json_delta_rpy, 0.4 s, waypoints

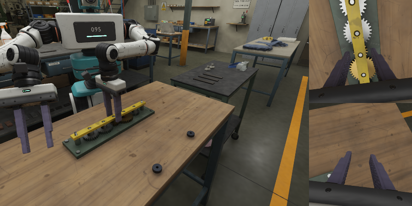R 651 -302 113, 59 -6 -80, -10 -99 0, 44. L 513 -51 57, 0 0 -100, -94 -34 0, 50. Base. Camera 1112 -204 443, -76 44 -48, 49 87 2

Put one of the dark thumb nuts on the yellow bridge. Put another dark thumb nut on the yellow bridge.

{"right": {"position": {"x": 0.0, "y": 0.0, "z": 0.2}}, "left": {"position": {"x": 2.4, "y": 2.0, "z": 16.5}, "rotation": {"roll": -1.0, "pitch": -0.7, "yaw": 1.9}}, "base": {"forward": -0.2, "left": 0.0, "turn_left": 0.0}}
